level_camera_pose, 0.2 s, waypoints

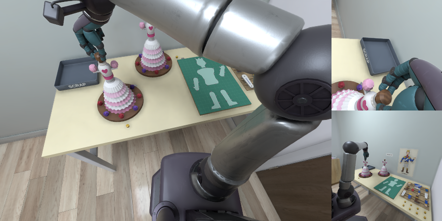R -216 284 378, 0 100 -1, -84 1 54, 18, tips 14 29 124, 24 62 125, 6 63 125, -10 41 57, -21 41 52. Base. Camera 547, 0 86 52, 100 0 0
R446571344500600499416501554018t500500500i500500500m500500500r500500500l500500500 B500500500

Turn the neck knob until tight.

R446571344500600500490500599004t505519494i498491497m500492497l500501499
